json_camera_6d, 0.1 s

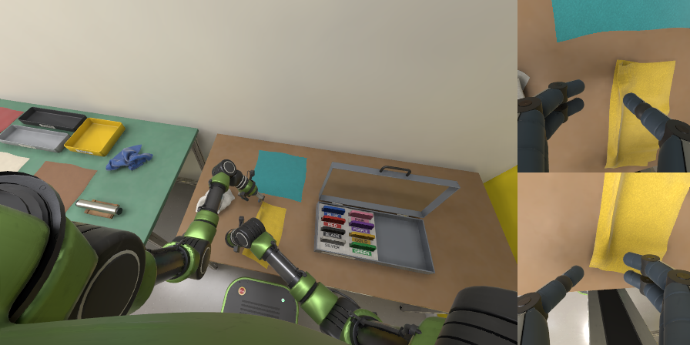R -57 299 877, 17 47 87, 98 -3 -18, 45, tips 0 -32 145, 12 30 147, -12 30 147. L -25 122 984, 21 50 84, 91 22 -35, 44, tips 0 31 146, 12 -30 147, -12 -30 147. Base. Camera 1825, 0 -53 -85
{"right": {"position": [-0.057, 0.299, 0.877], "rotation": [0.055, -0.882, 0.469, 0.984, -0.032, -0.177], "gripper": 0.045, "thumb": [0.000, -0.032, 0.145], "index": [0.012, 0.030, 0.147], "middle": [-0.012, 0.030, 0.147]}, "left": {"position": [-0.025, 0.122, 0.984], "rotation": [0.360, -0.837, 0.412, 0.910, 0.217, -0.352], "gripper": 0.044, "thumb": [0.000, 0.031, 0.146], "index": [0.012, -0.030, 0.147], "middle": [-0.012, -0.030, 0.147]}, "base": [0.000, 0.000, 0.000]}

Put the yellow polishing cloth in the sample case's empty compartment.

{"right": {"position": [-0.044, 0.296, 0.874], "rotation": [-0.097, -0.903, 0.418, 0.977, -0.167, -0.135], "gripper": 0.045, "thumb": [0.000, -0.032, 0.145], "index": [0.012, 0.031, 0.147], "middle": [-0.012, 0.030, 0.147]}, "left": {"position": [-0.027, 0.121, 0.979], "rotation": [0.486, -0.819, 0.305, 0.849, 0.361, -0.384], "gripper": 0.044, "thumb": [0.000, 0.031, 0.146], "index": [0.012, -0.030, 0.147], "middle": [-0.012, -0.030, 0.147]}, "base": [0.000, 0.000, 0.000]}
